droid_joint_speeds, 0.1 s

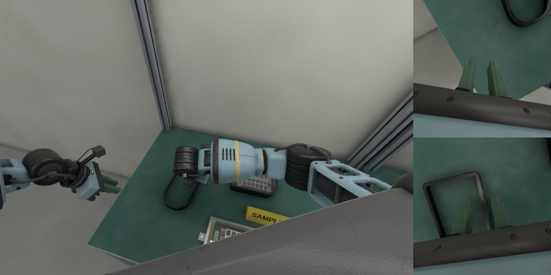R joints 67 18 -83 90 -140 91 108, 462 -77 52, 26 -17 -95, -59 -81 -1, 28. L joints 104 48 -121 102 -85 37 -23, 466 197 119, 14 -40 -91, -95 -33 -1, 20. Torso joints 503. Base. Head -15 46. Camera 110 -21 649, 67 -18 -72, -26 -97 0

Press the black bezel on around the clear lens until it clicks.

[-0.10, -0.03, -0.07, -0.17, -0.10, -0.19, -0.02, 0.75, 0.00, 0.00, 0.00, 0.00, 0.00, 0.00, 0.01, 0.82, 0.000, 0.000, 0.000, 0.00, 0.00, 0.00]
